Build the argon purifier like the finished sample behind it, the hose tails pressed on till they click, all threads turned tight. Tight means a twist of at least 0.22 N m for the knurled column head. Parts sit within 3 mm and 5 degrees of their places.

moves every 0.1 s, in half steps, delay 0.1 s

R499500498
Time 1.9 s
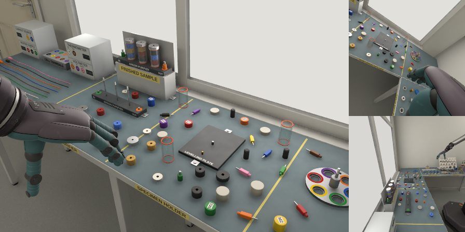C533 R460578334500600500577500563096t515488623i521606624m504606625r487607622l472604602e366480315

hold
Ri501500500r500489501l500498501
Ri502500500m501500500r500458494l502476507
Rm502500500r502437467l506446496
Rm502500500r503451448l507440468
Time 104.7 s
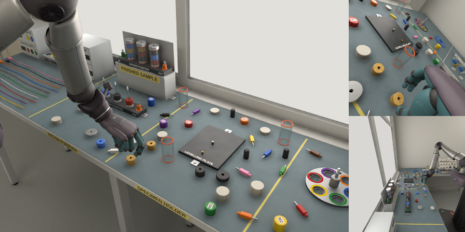C533 R459654437500600500596500473038t515521624i524573626m506573625r490541566l479539559e443528395

R498498501
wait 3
R501516497
R503532496
R503548496
R501550497t500505500i500495500m500496501
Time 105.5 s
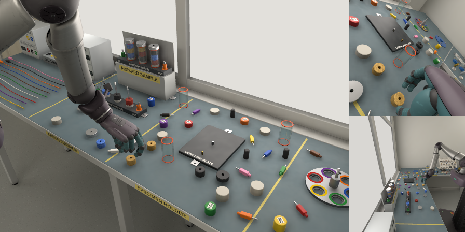C533 R460656437500600500596500473038t515521624i524573626m506573625r490540566l479539559e445532395

R499538498
R499524498i500494500m500495500
Rt500504500i500494500m500494500
Rt500504500i500494500m500494500
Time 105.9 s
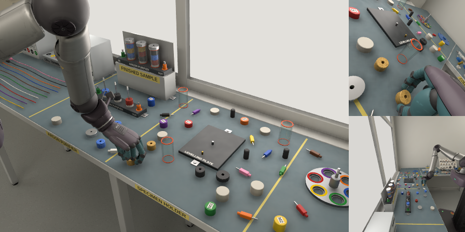C533 R460662437500600500596500473028t515525624i524567626m506568625r490541566l479539559e447537397

Rt500499500i500497500m500495500
Rt500505499i500498499m500498499
Rt501512497i499496498m500497498r500500497l500501498
Rt501517496i499494498m500496497l501500497
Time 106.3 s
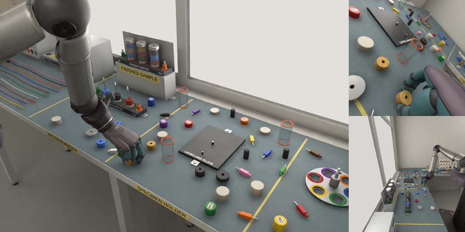C533 R460663437500600500596500473025t515525624i524564625m507565626r490541566l479539559e447537397

Rt501515496m499494497r500500497l501501497
Ri499493498m499493497r500500497l501501498
R498488501r500500497l500500498
R498472501m500493498r500500497l500500498
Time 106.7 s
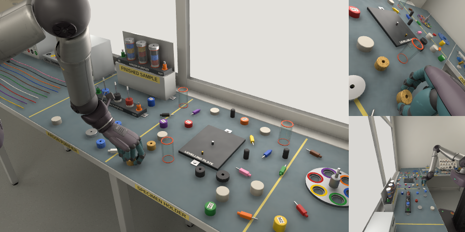C533 R460663437500600500596500473023t515527624i524564625m506566625r490541562l479540556e447537397

R494444510e481454495
R489416522r500501497l500501498e469430497
R482404542502490499500e462422505
R474410565500476500500e460426515
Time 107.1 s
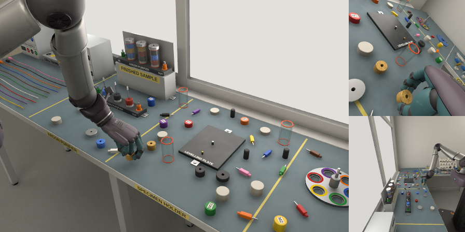C533 R459654439500600500596500473023t515527624i524564625m506566625r490541558l479541553e443527396

R466428587500462500500r499501498l500501498e468444529
R458446606500454500500e478464542
R452460620500450500500e484478554
R450466628500448500500e488488561
